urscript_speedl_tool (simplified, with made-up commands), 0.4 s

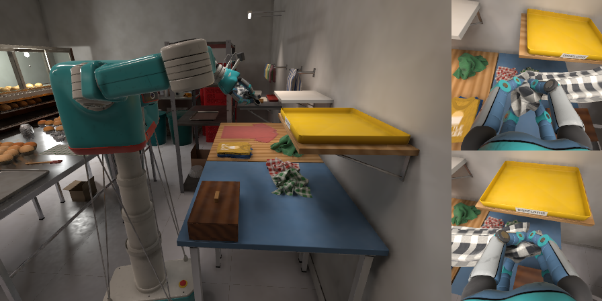R 88 131 812, 82 57 9, -32 58 -75, 8, tips 0 -7 120, 3 0 123, 0 14 120, -14 0 120. L 66 132 1027, 81 57 -14, 35 -66 -66, 3, tips 0 11 123, 10 0 123, 0 -5 125, -6 0 125. Base. Camera 567, -1 38 93, 100 2 0

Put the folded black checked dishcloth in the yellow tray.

right: speedl(in_tool([0.000, 0.000, 0.004, 0.00, 0.00, 0.00]), a=5)
right: rq_move(255)
right: set_thumb([0.000, 0.000, 0.000])
right: set_index([0.000, 0.000, 0.000])
right: set_middle([0.000, 0.000, 0.000])
right: set_ring([0.000, 0.000, 0.000])
left: speedl(in_tool([0.001, 0.000, 0.004, 0.00, 0.00, 0.00]), a=5)
left: rq_move(255)
left: set_thumb([0.000, 0.000, 0.000])
left: set_index([0.000, 0.000, 0.000])
left: set_middle([0.000, 0.000, 0.000])
left: set_ring([0.000, 0.000, 0.000])
set_base([0.188, 0.006, -0.533])
